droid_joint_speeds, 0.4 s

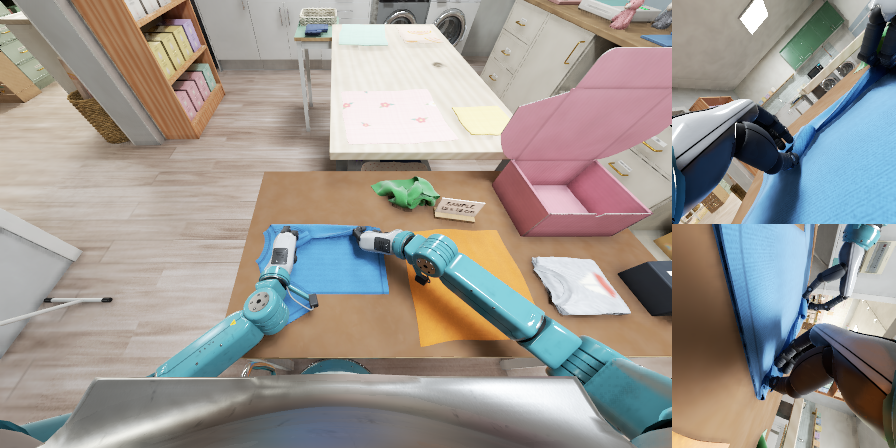R joints 19 33 -42 107 31 -33 -63, 493 -97 823, 78 0 -62, 0 100 0, 16, tips 15 31 124, 21 62 125, 4 62 125. L joints 4 24 -47 113 -55 -53 74, 453 117 829, 61 0 -79, -79 0 -61, 16, tips 15 -31 124, 21 -62 126, 4 -62 125. Torso joints 319. Base. Head 0 54. Camera 137 0 1364, 58 0 -81, 0 -100 0

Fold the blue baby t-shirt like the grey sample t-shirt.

[0.06, 0.02, -0.02, 0.03, 0.13, -0.17, 0.07, 0.84, 0.000, 0.000, 0.000, 0.000, 0.000, 0.000, 0.000, 0.000, 0.000, 0.07, 0.01, 0.02, 0.15, 0.52, -0.21, -0.38, 0.83, 0.000, 0.000, 0.000, 0.000, 0.000, 0.000, 0.000, 0.000, 0.000, 0.000, 0.000, 0.000, 0.000, 0.00, 0.00]
